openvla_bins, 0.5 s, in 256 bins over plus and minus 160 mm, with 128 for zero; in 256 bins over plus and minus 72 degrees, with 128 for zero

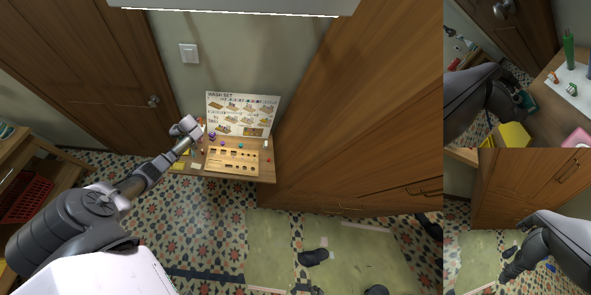R 310 581 556, 0 50 87, 71 -61 35, 96, tips 15 -12 123, 26 105 124, 5 106 125, -16 106 122, -40 102 103. L -260 -73 947, 0 51 86, 91 35 -20, 47, tips 15 -16 124, 23 -78 125, 5 -78 125, -11 -40 66, -27 -37 60. Base. Head 45 60. Camera 856, 0 -50 -87

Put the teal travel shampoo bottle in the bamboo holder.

128 128 128 128 128 128 255 128 128 128 128 128 128 128 128 128 128 128 128 128 128 128 128 132 134 128 128 128 83 128 122 128 128 135 128 128 135 128 128 128 128 128 128 128 128 128 128 128 128
